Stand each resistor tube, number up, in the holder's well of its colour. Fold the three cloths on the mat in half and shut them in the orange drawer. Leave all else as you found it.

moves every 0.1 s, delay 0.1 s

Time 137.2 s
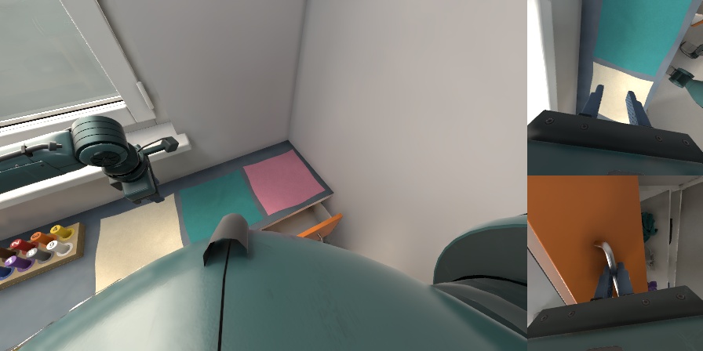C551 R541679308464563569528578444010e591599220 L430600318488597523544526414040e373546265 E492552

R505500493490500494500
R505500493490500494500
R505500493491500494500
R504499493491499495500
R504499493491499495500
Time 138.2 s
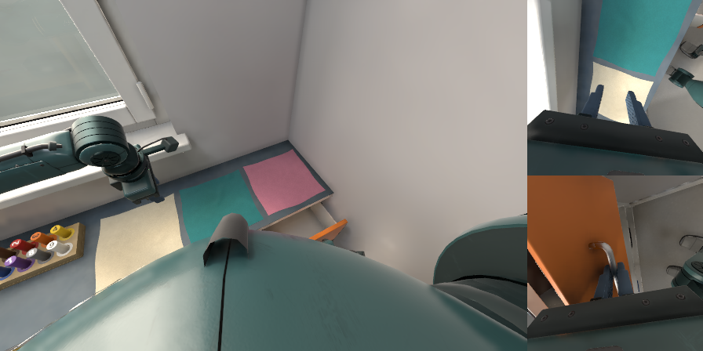C551 R545680301479588543540548422010e606592238 L430600318488597523544526414040e373546265 E492552

R503499492493500496500
R503499493493499496500
R503499495493498497500
R503499497494499498500
R501502502499500500500 B500500500
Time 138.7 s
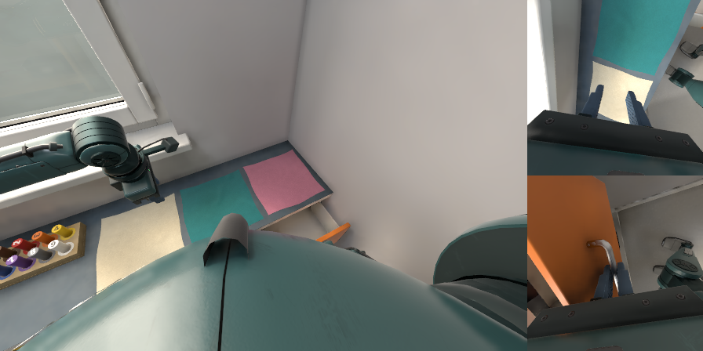C551 R547681298485593533542536417010e608592242 L431600319489597524544526414040e374547267 E492552

hold
hold
hold
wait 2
Re497502495
hold
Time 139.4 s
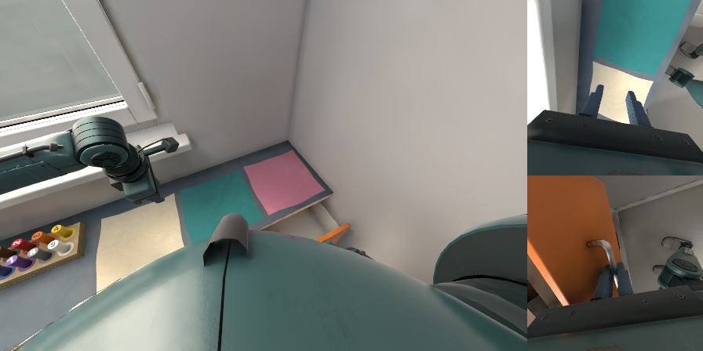C551 R547681298486593533541536416010e608592242 L431600318489597523544526414040e374547266 E492552

Re501499502
R502502500
hold
Re494504488
Re487509476
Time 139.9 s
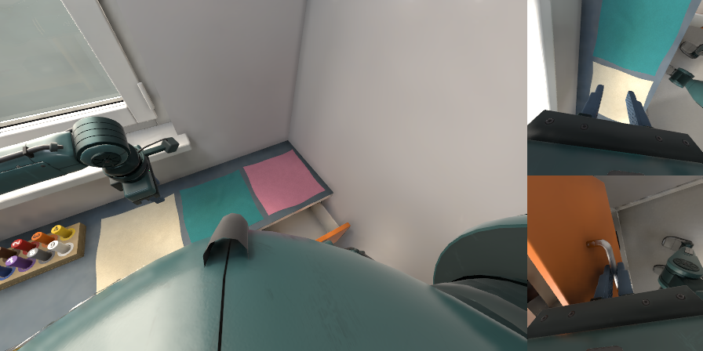C551 R547681297485593533541536416010e607592241 L430600318489597523544526414040e374546266 E492552

Re481511471
Re478510471
Re475510471
R502502499e472510472
Re470510474
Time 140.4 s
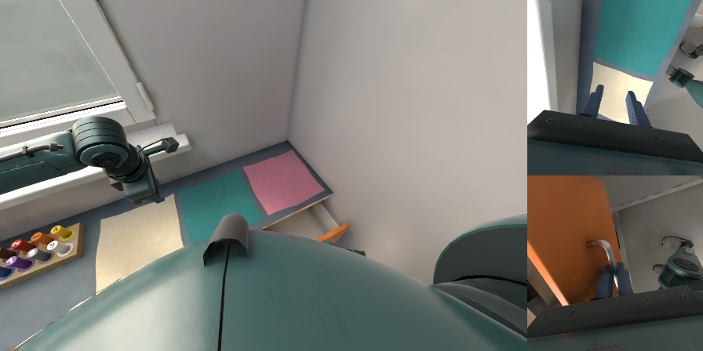C551 R546681297485593533541536416010e597597227 L430600318488597523544526414040e374546265 E492552

R503502499e471508478
Re482505487
hold
hold
hold
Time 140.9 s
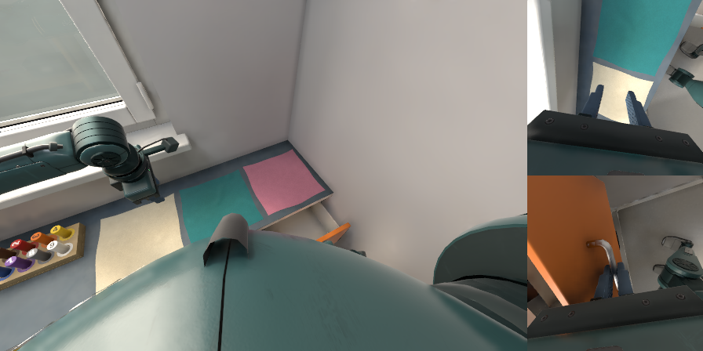C551 R546681297485593533541536416010e587600218 L430600318488597523544526414040e374546265 E492552

R503502499
R504502497
R504502495
R505502494
R505502494
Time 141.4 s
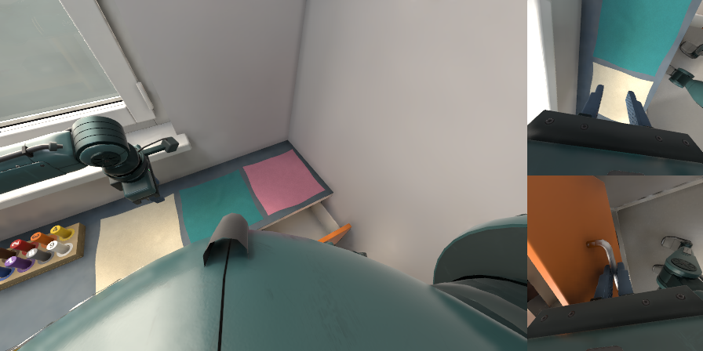C551 R547680296485593533541536416010e587599217 L430600318488597523544526414040e373546265 E492552

R505502494
R504502495
R504502494
R505502494
R505502494
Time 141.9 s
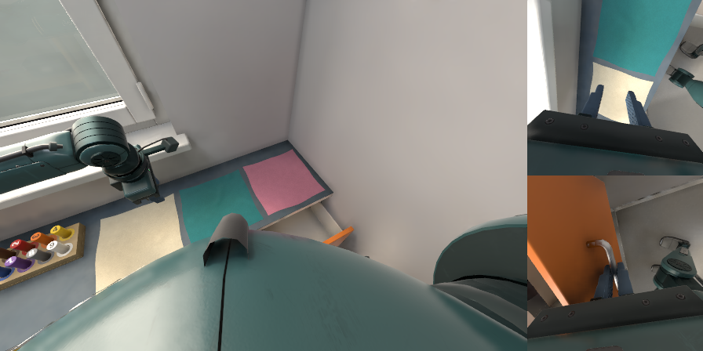C551 R548680293485593533541536416010e588598215 L430600318488597523544526414040e373546265 E492552

R504501494
R504501494
R504501494
R504501494
R504501494
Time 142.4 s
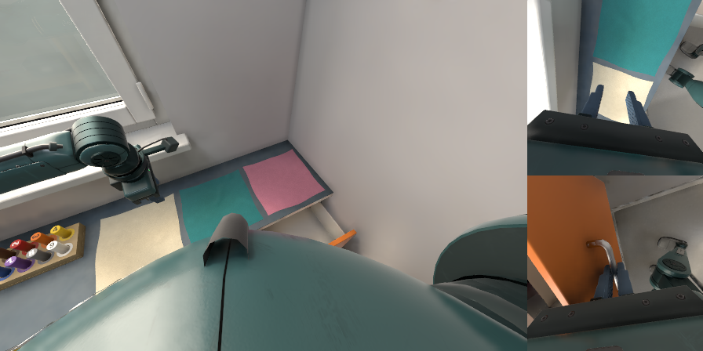C551 R550680290485593533541536416010e589596213 L430600318488597523544526414040e373546265 E492552

R504501494
R504501495
R504501495
R503501495
R503501496
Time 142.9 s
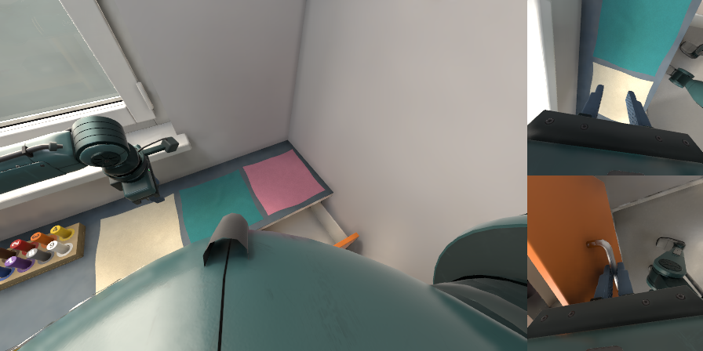C551 R551680287485593533541536416010e590595211 L430600318488597523544526414040e374546265 E492552

R502501497
hold
hold
R501501500499500500513
hold
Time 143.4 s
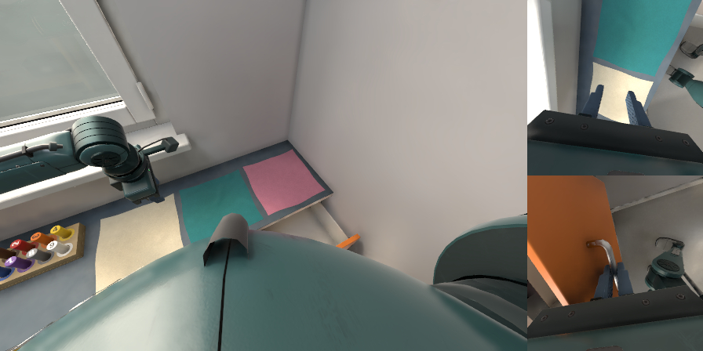C551 R552680286485593533541536416010e590594210 L430600318488597523544526414040e373546265 E492552

hold
hold
hold
hold
R500496499
R501490497
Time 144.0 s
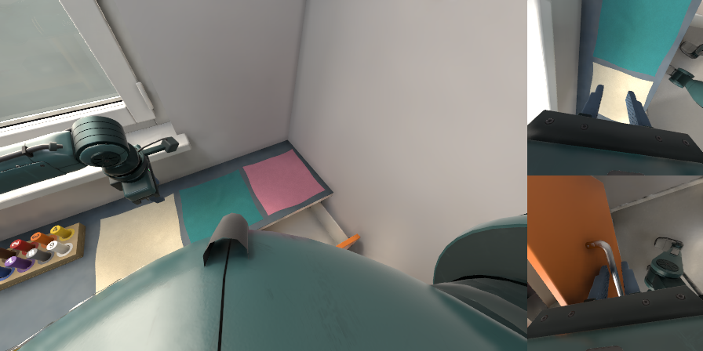C551 R552681286485594532541535416023e591594210 L430600318488597523544526414040e373546265 E492552

R503480494
R504472493
R505467497498499499500e514487497
R505466501495499498500e516491505 L500501500
R504465504494499497500e514495509 L501504501499500500500
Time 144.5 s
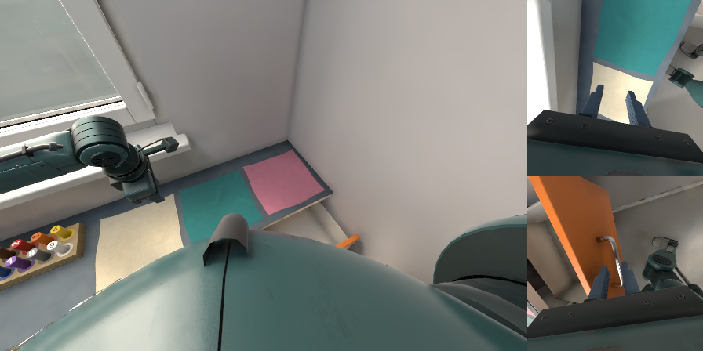C551 R554668285486594530542533416023e595589207 L430600318488597523544526414040e373546265 E492552

R502466506495499497503e511499511 L501509502498500499500
R495470510495499498500 L502518504497500498500
R487476515495499498505 L503527506495500498500
R480484520496500498500 L504532508494500497500
R476490522496500499504 L504533508494500497503
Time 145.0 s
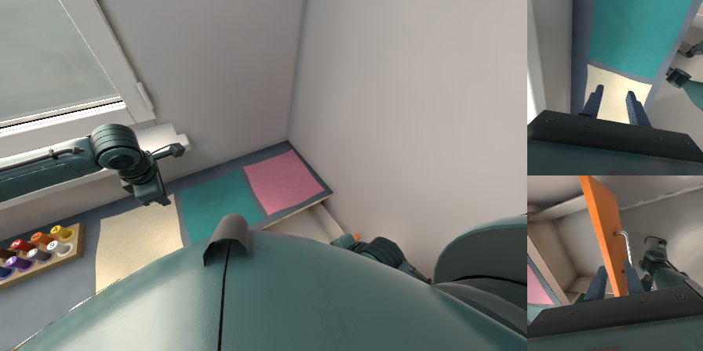C551 R551652290490597521545524414031e598591214 L431609320491598517545520413040e375549267 E492552

R474493523496500499500 L504532508495500497500
R473494523497500499505 L504532508495500497500
R473494523497500498500 L504532508495500497500
R474493522497500498504 L504532508494500497500
R475493522497500499500 L504531508495500497500
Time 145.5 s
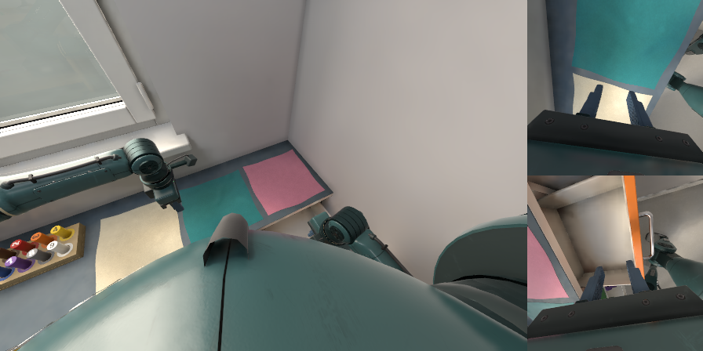C551 R537649302492599515545517412044e586604231 L433626325496600507545508411043e380557271 E492552

R476494520497500499500 L503529507495500497500
R482495515 L502521505496500498500
R489497509 L502513504
R495499504 L501506502e502499503
R498499502500500500500 L500502500500500500500
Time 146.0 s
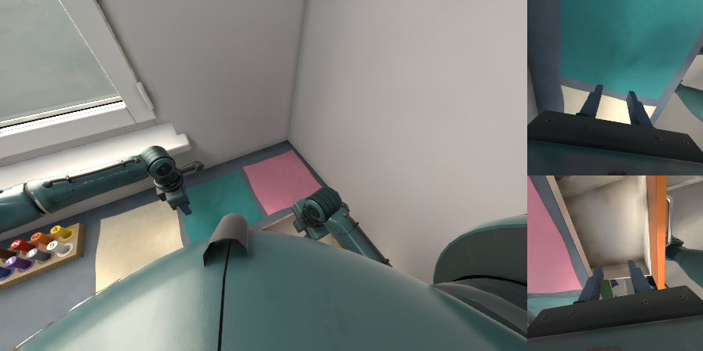C551 R528646310494599512546513412044e575610245 L435638327500600500546500411043e385563275 E492552

hold
R500500500
R499500500
R496500503
R491499507499500500500
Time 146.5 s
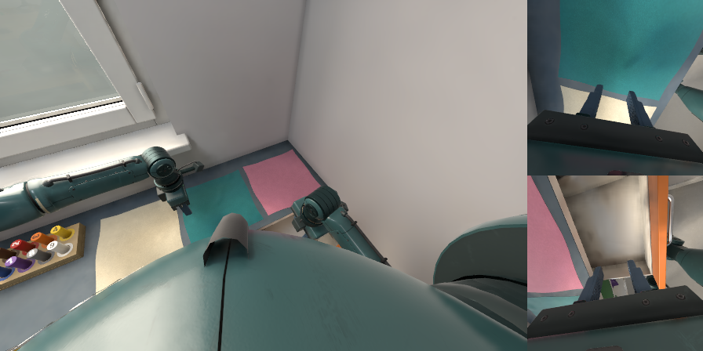C551 R527646310494599512546513412044e575610245 L434638327500600500546500411043e385562275 E492552

R482498513498500499500
R474497519497500499500
R469496522497500499500
R468496523497500498500
R468496524497500498500 L500501500
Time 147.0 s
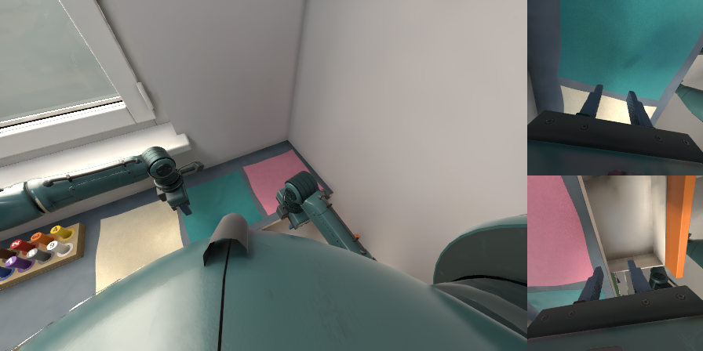C551 R516645319496600508546509412044e564611256 L434638327500600500546500411043e385562275 E492552

R468496524497500499500e471493533 L500503500500500500503
R468495524497500499500 L500506500
R467496523497500499500 L500508500
R467496523497500499500 L499510500
R468498524498500499500 L499510500
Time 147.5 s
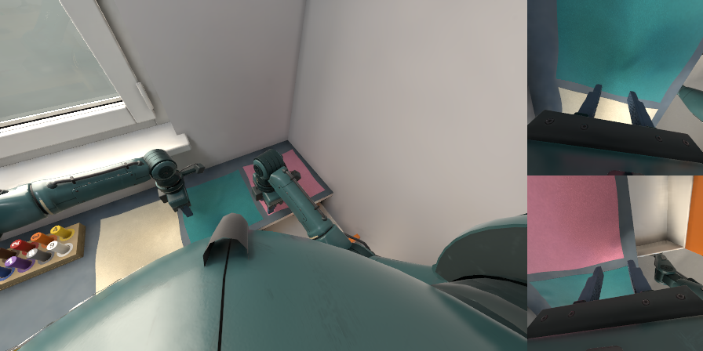C551 R499643331499600502546502411044e547607273 L434641327500600500546500411046e386563275 E492552

R469502526498500499500 L499510500
R470507526 L500510500
R472511526 L500510500
R475513524 L500509500
R482511518 L500507500
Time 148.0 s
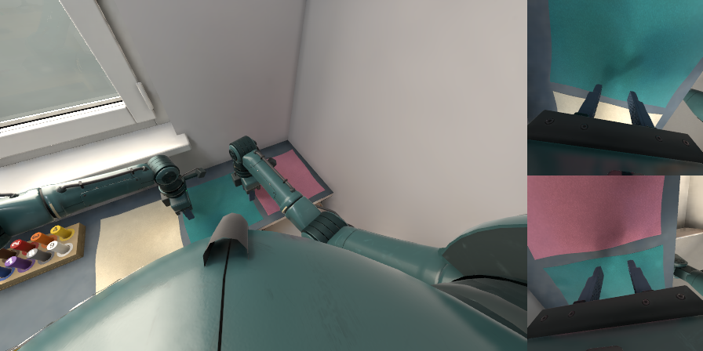C551 R483646344501600499546498411044e532597287 L434646328500600500546500411046e387565275 E492552

R489507512 L499504500
R495504506 L499502500
hold
hold
hold
hold
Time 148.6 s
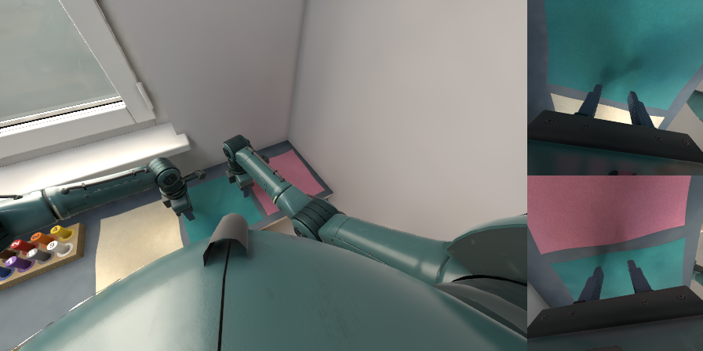C551 R479649349501600499546499411044e527591291 L434648328500600500546500411046e387566275 E492552

R501503499 L500504500
R501507498 L500508500
R501509498 L500511500
R501508499 L500510501
R501508499 L500509500
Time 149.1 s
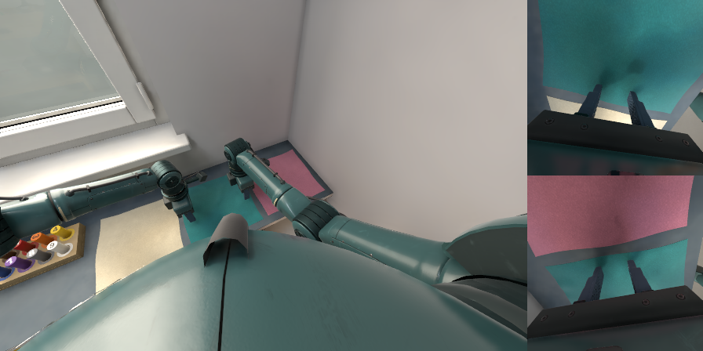C551 R479651348501600499546499411044e527592291 L434651328500600500546500411046e388567275 E492552

R501508499 L501508500
R500507500 L501506500
R499505501
R499505500499500500503 L500504499
R500505500499500500503
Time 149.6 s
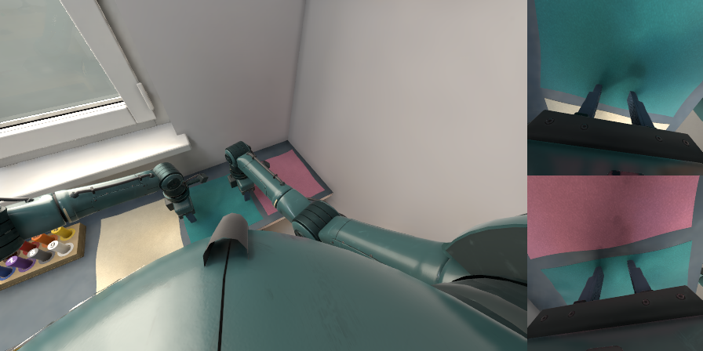C551 R480654348501600500546500411043e527592291 L434652328499600501546501411046e389569276 E492552

R499504501
L501503500
hold
hold
R500503501499500500494 L501503499499500499495
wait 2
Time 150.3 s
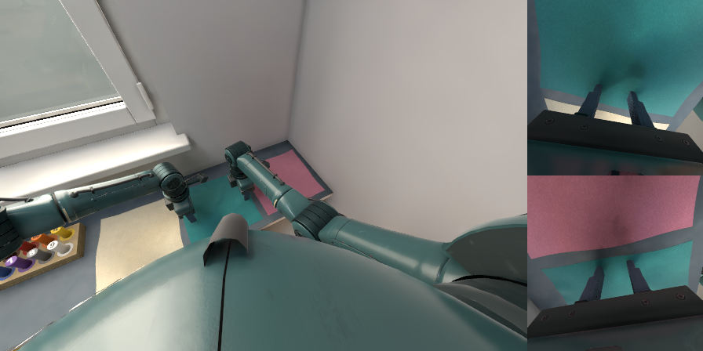C551 R479653349500600500546500411040e527592291 L434652328499600500546500411046e389569276 E492552

hold
R501503499499500500497 L501503499499500500495
hold
R501504498 L501504498
hold
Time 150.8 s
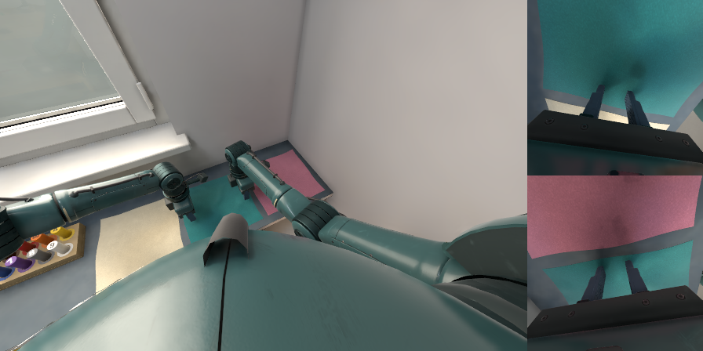C551 R479653349500600500546500411037e527592291 L434652328499600500546501411037e389569276 E492552

R501504498499500500494 L501503498499500499495
hold
L500503498499501499497
hold
R501504498499500499495 L501504498499500500496
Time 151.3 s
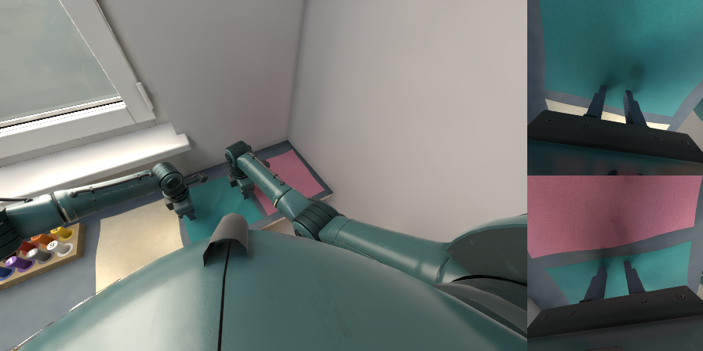C551 R479653349500600500546500411032e527592291 L434652328500600501545500411031e389569276 E492552

hold
hold
hold
R501504499499500500494 L501503498499500499495
hold
hold
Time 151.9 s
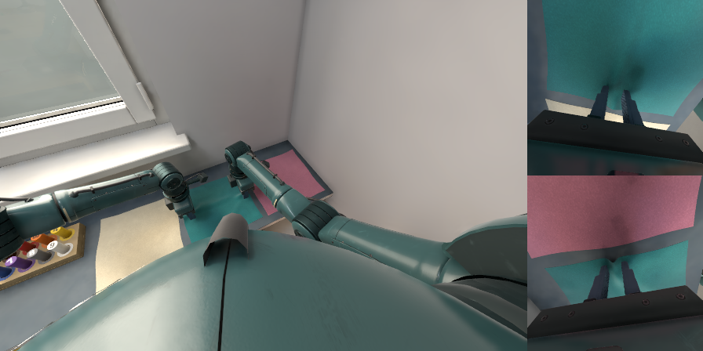C551 R479653348500600500546500411022e527592291 L434652328500600501546501411023e389569276 E492552

L500504498499500500500
R501504499499500500494 L500504498499500500495
hold
R501503499
hold
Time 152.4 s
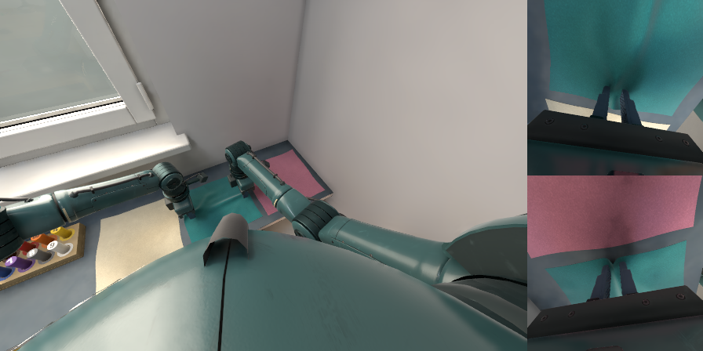C551 R479653348500600500546500411017e527592291 L434652329500600501546501411019e389569276 E492552

R501504499499501499494 L500503497499500500495
hold
L500504498499500500496
R501504499500500500500
hold
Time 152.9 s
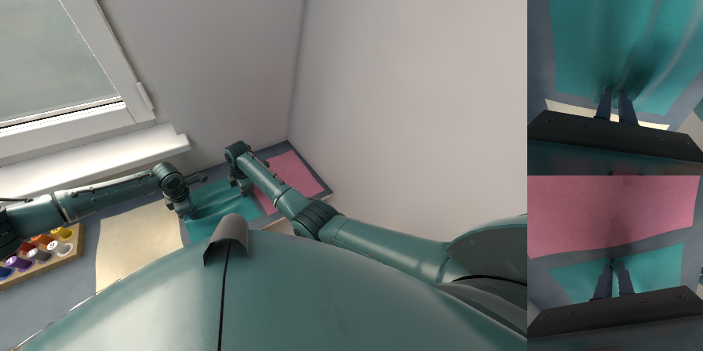C551 R479653348500600499546499411012e526591291 L434652328500600501546501411013e389569276 E492552

hold
R501503500499500500494 L500504498499500500496
R501504500499500500494
R501504500500500499495 L499504498499500500497
R501504500500500499495
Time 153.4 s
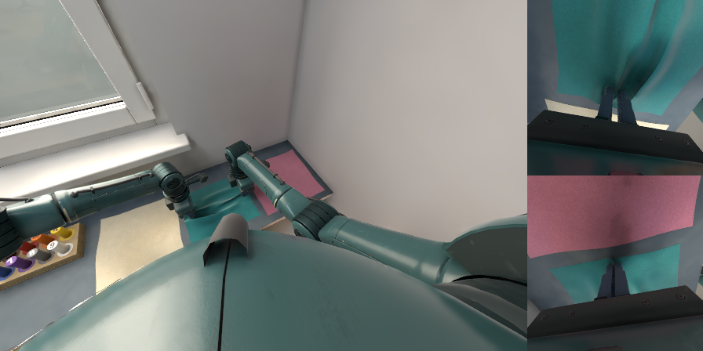C551 R479653348500600499546500411003e527592291 L434652328500600501546501411006e389569276 E492552

L499503498499500500497
L499504498
hold
hold
R501503500
L498504498499500500505
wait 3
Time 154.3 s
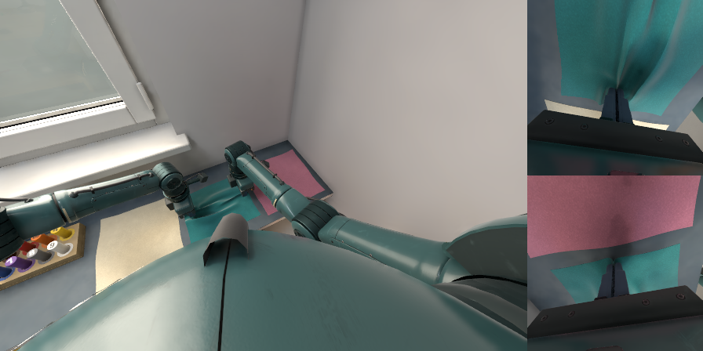C551 R479653348500600500546499411002e526591291 L434652328500600501546500411002e389569276 E492552

hold
R501501500 L498501498499500501490
R501498500 L499498498
R501491500 L499491499
R501484500 L498485499
R501480500 L499481499500500500500
R501480500 L499481499
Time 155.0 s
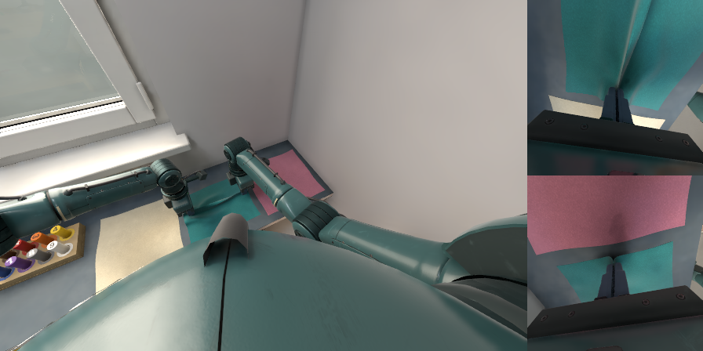C551 R479649348500600499546499411002e527592290 L434648328500600500546500411002e388567275 E492552

R501480501502501500500 L499480500502500501500
R501480501504501501500 L500480500504500501500
R501481500505500501500 L500480500505500501500
R501481500506500500500 L500481500505500501500
R500480501506500500500 L500481499505500502500
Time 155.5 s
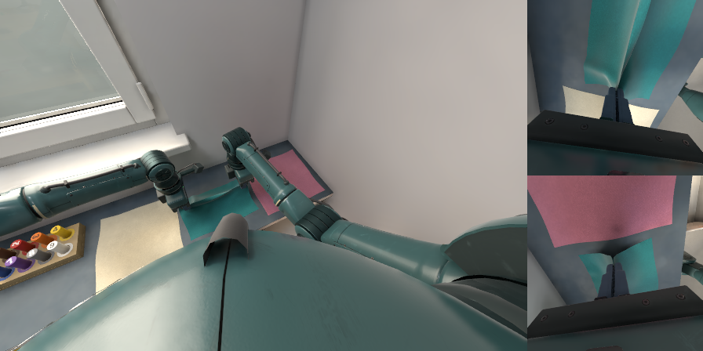C551 R479638348499600505546505411002e528594289 L435637328499600506546506411002e384563274 E492552

R500480501505500501500 L500480499505500502500
R500481501505500501500 L500480499505500502500
R500481501506501501500 L500480500505500501500
R500481501506501501500 L500481500505500501500
R500482500505500501500 L500482500505500501500
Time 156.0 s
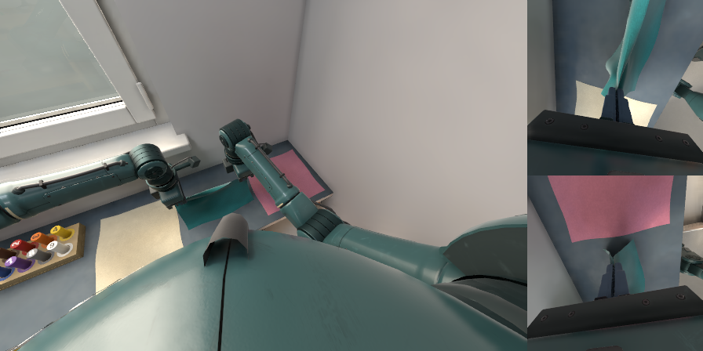C551 R479628348496599515545515412002e530595287 L435627327497599516545515412002e381559271 E492552

R500487500504500500500 L500487499504500501500
R500492501503500500500 L500492499503500501500
R500497500
R500499500 L499499500
hold
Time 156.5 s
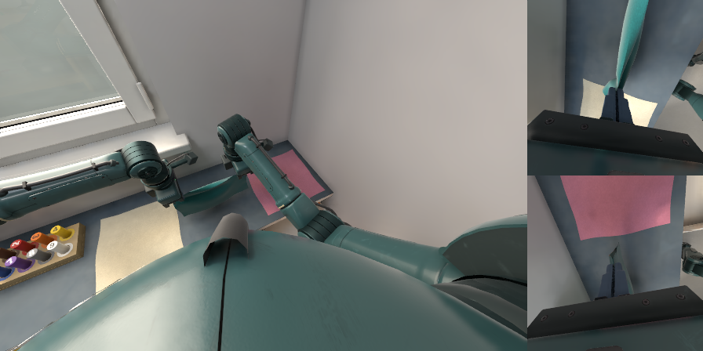C551 R479623348496598520545520413002e530596287 L435622327495598521545521413002e379557270 E492552

hold
L500500500
hold
hold
hold
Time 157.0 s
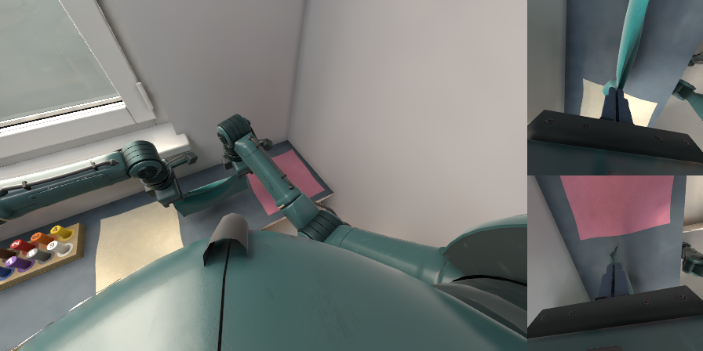C551 R479623348496598520545520413002e530596287 L435622327495598521545521413002e379557270 E492552

hold
hold
hold
hold
hold
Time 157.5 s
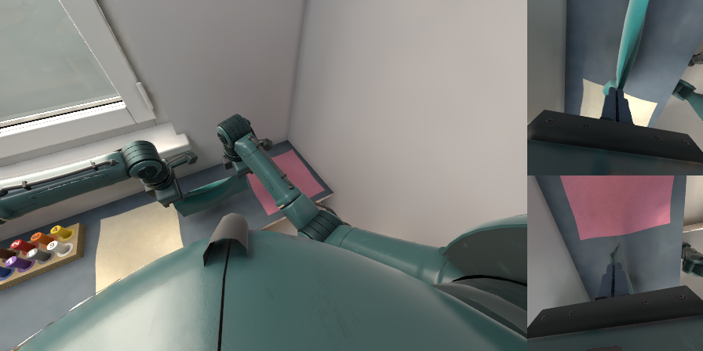C551 R479623348496598520545520413002e530596287 L435622327495598521545521413002e379557270 E492552

hold
hold
hold
hold
hold
hold
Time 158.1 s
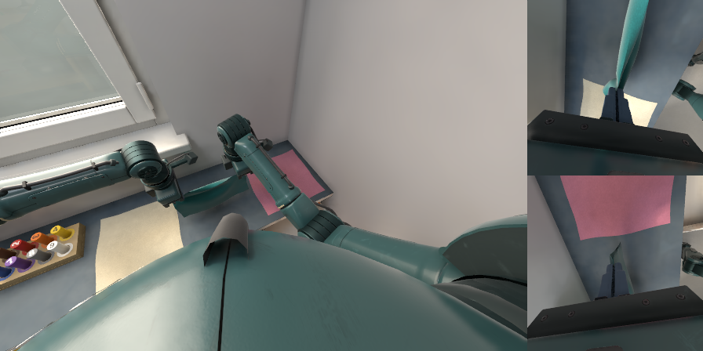C551 R479623348496598520545520413002e530596287 L435622327495598521545521413002e379557270 E492552

R505500501 L504500501
R511499502502500500500e511504501 L510500502501501501500e505499507
R521499504503500501500 L519499504503501501500e509500513
R529499505505501501500 L528498505505500501500
R534498506505501501500 L533498506506500501500
R535498507506501500500 L534498505506501501500
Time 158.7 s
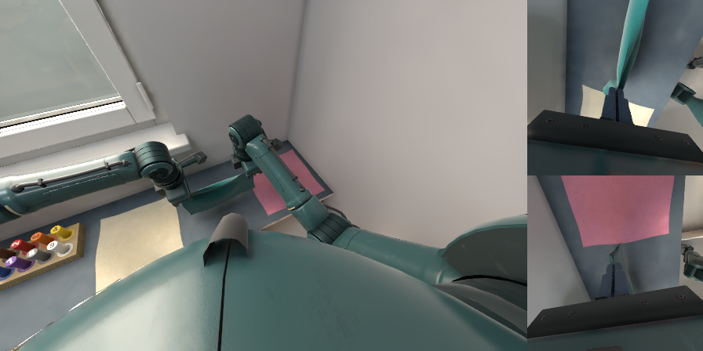C551 R486622350494597524544524414002e537599286 L442621329495597525544524414002e383558275 E492552

R535498507506501500500 L534498506506501501500
R536498506506501500500 L534498506506500501500
R536498506506501501500 L534498505506500501500
R536498506506501501500e529506493 L535498505506501502500
R536499504506500500500e530505491 L534499503506501502500
